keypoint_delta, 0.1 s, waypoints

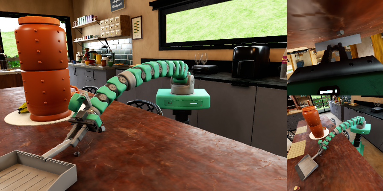R -259 305 648, -35 47 -81, 92 0 -40, 22. Camera 349, -1 22 98, 100 2 0

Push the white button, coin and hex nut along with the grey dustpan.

R495494488504498498495499501
